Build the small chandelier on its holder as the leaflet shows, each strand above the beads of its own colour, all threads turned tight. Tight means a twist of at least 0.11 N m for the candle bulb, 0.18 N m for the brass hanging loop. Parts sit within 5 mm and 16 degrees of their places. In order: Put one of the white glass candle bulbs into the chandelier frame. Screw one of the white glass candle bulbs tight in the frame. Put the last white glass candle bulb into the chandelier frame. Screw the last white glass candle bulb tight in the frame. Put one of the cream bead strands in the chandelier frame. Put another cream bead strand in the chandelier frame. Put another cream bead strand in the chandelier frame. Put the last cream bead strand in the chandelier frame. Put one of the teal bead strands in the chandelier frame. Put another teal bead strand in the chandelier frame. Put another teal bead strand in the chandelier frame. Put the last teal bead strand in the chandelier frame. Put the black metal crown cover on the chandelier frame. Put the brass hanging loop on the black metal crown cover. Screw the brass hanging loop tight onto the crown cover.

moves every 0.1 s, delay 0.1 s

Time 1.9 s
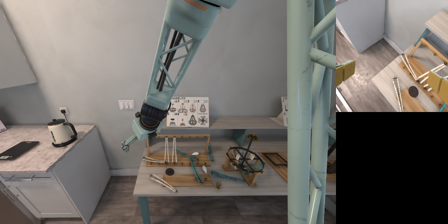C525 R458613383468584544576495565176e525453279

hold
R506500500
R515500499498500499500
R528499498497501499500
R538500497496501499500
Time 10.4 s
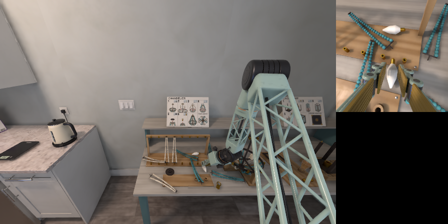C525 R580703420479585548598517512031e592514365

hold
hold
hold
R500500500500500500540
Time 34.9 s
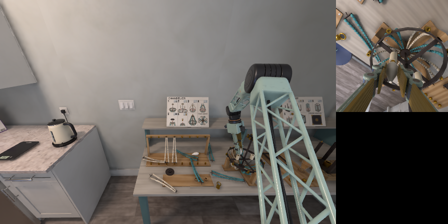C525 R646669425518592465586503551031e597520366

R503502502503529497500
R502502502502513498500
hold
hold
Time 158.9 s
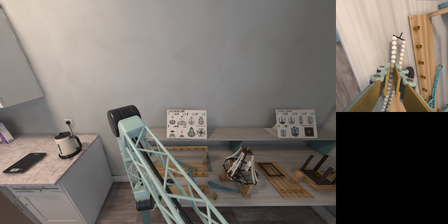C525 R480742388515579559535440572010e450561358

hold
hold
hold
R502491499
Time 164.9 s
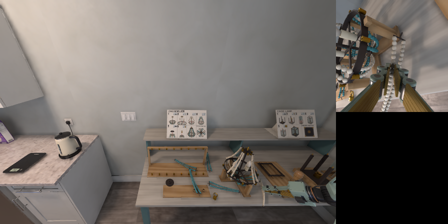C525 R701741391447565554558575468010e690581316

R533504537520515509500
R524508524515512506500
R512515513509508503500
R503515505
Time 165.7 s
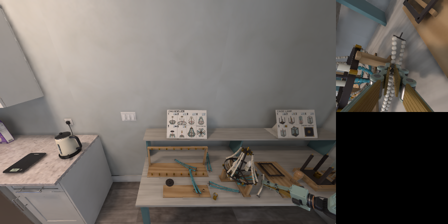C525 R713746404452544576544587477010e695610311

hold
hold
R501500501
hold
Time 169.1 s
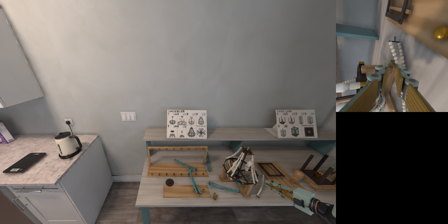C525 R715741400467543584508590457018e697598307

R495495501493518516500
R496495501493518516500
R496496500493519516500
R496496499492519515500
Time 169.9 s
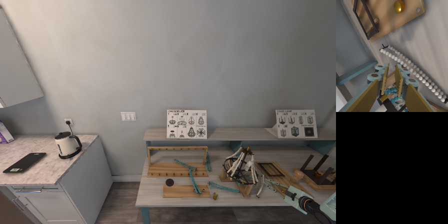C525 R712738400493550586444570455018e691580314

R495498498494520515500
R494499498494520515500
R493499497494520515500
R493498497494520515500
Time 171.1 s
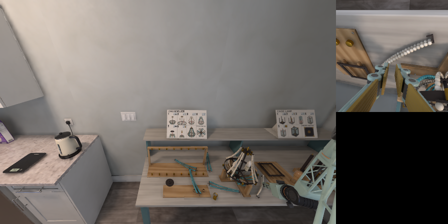C525 R703736395523573565403511522018e673557331

R491500494495522513500
R490499494495522512500
R489500495495522512500
R488501495495522511500
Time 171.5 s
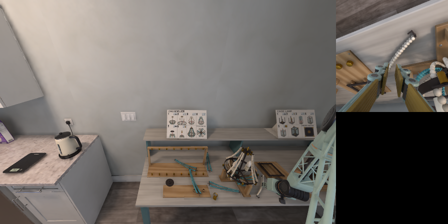C525 R700736392526581553414495551018e666551337

R490503498496519510500
R492506500497515508500
R499512504497509504500
R503515507498503501500
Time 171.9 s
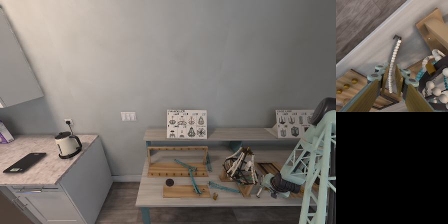C525 R695737390527586542432486572018e659547342

R503511506
hold
hold
hold
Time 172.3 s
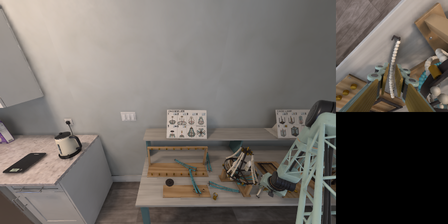C525 R696741392527588540435486574018e659551345

R503507503
R505512505
R506517507
R506517508
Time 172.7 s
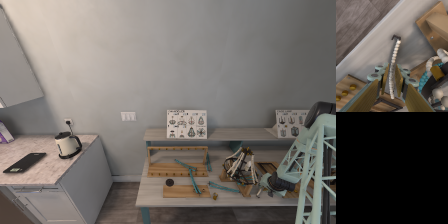C525 R697744393527588540434486574018e659553345

R504514507
R503511505
R502505502
R501502501
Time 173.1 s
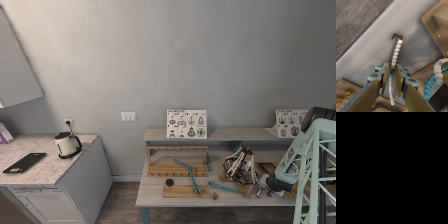C525 R699750396527588540434486574018e661559347

hold
R500499500500500500482
hold
R500500500
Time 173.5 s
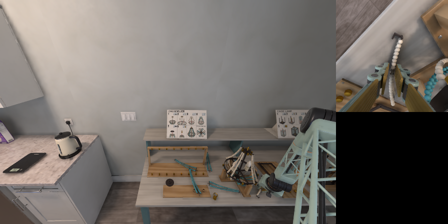C525 R699750396527587540434486574018e661560347

hold
hold
hold
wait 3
R500496500
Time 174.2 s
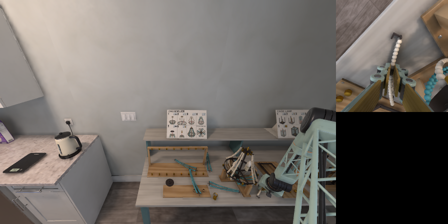C525 R699750396527587540434486574008e661560347

R500491500
R500485500
R500482500
R500481500
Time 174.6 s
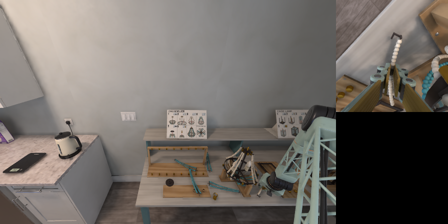C525 R699746396527587540434486574008e660557346

R500483500
R500489500
R500496500
hold
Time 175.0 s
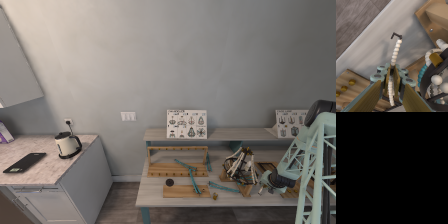C525 R699740396527588540435486574008e658551345

hold
R500491500
R501483500499501501500
R504481499496505504500
R507485498492510508500
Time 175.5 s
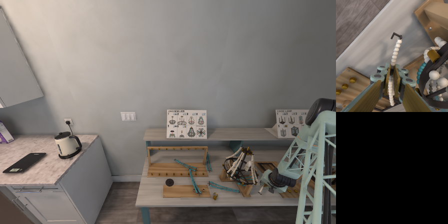C525 R699737396527588540435486575008e657548344

R509485496489514510500
R511479495487517510500
R509474495488519510500
R508471498489520511500
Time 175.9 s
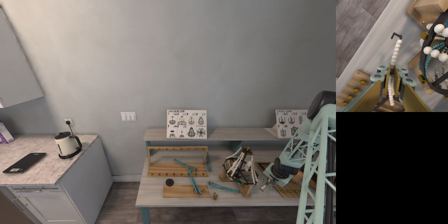C525 R703730394522595524451489587008e654540344

R508467501493522512500
R502471505497522513500
R498476512503521513500
R496478516507520513500
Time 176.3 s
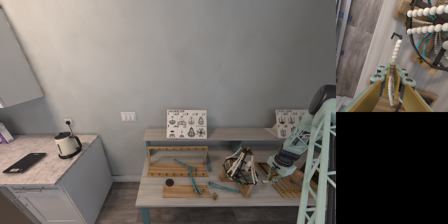C525 R705718394510599509481493598008e652534341

R494481519511519514500
R493483521513518515500
R494483521515517515500
R494483521516517515500
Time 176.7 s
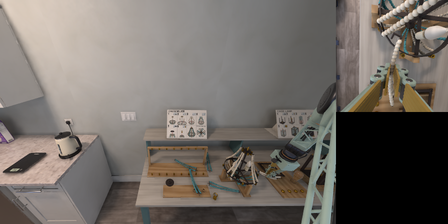C525 R703710401497598519511482598008e654532337

R494481521517516515500
R495480521517515515500
R495479522518515515500
R495479521519515515500
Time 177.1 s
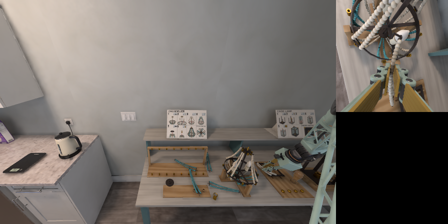C525 R700702410485591540537468587008e658531331

R492479520519514516500
R490479520519513516500
R485479519518513517500
R481479518518512517500
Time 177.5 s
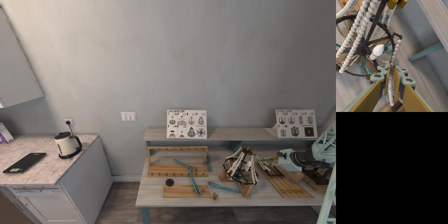C525 R696694418479575562561460569008e663531326

R478479516518511517500
R478480514518509517500
R480483510516507516500
R482488506513506513500
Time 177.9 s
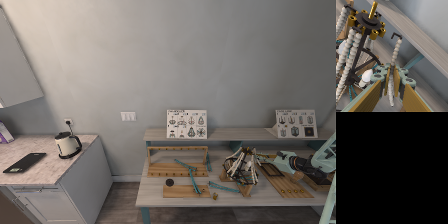C525 R688685425477554581579463548008e665533325

R484498501509503508500
R485506497505501504500
R491508496502500502500
R496505498
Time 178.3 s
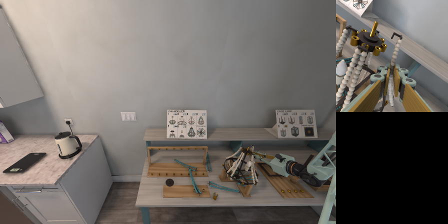C525 R681683426476541588586467539008e667538326

hold
R500500500
hold
R500501501
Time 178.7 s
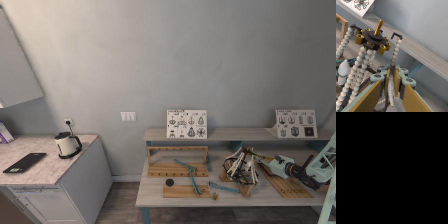C525 R680684426475540588587468538008e668539327

R500503501
R500505501
R500504500
R500504500
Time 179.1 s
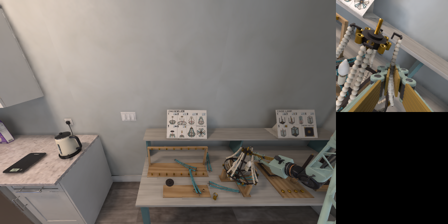C525 R680685426475540588587468539008e668540327

R500504500500500499500
R500505500
R500505500
R500505500
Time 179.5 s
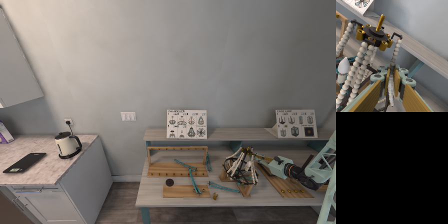C525 R680687426476540588586467539008e668541328

R500505500
R500505500
R500505500
R500505500
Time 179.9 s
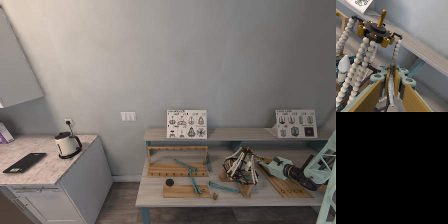C525 R680689426476540588586467539008e669543328

R500504500
R500502500
hold
hold
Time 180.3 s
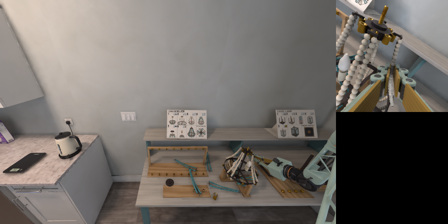C525 R680690426476540588586467538008e669545328

R500501500500500500510
R500501500500500500508
hold
hold
hold
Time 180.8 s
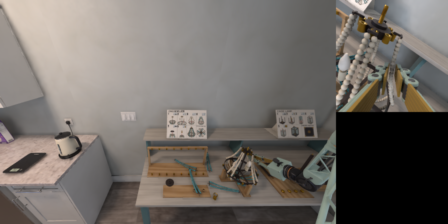C525 R680690426476540588586467538017e669545328

hold
R501498495
R503495487
R506490477
R509487468499500499500
R507488458495498497534
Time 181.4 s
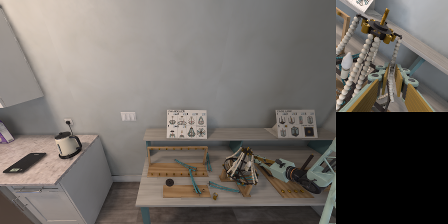C525 R681688421476540589586467538017e671542325

R503492449489496493500
R489500447484492491500
R471509453481489491500
R456516465479487492500
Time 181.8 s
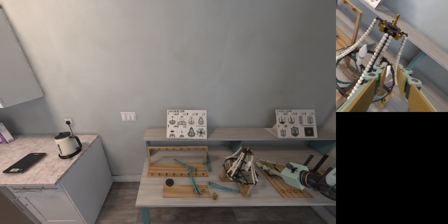C525 R681685402477552582582465545034e670529314

R446520477479485493500
R442522486480485495500
R441525493481485495500
R441527499482486495500
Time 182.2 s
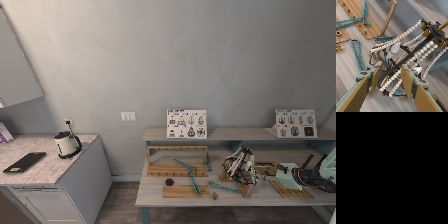C525 R662692391470572562569471566051e659518318

R440527504483486495500
R441528508484487494500
R443529510485487493500
R446532512485488492500
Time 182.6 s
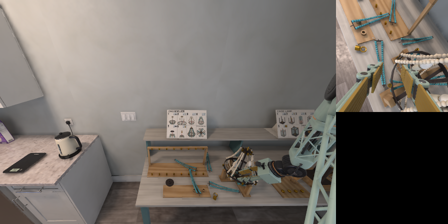C525 R638704392467586540553482583051e643517335

R453538513485488491500
R464544515486490490500
R478548518489492488500
R488547517492495489500
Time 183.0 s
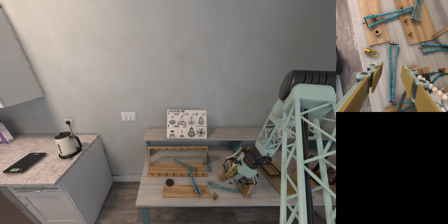C525 R619719397473595516538495593051e625525356

R492543513496497492500
R494536508
R496528504
R498518501
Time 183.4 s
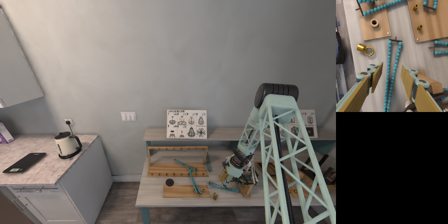C525 R615737403482598507532499595051e616539370

hold
R500501500
hold
hold
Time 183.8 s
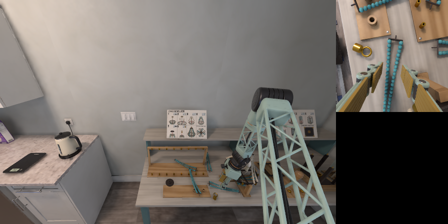C525 R614741403483598508532498595051e617543372

R500506501
R499513501499500501500
R498519501
R497519502499499501500
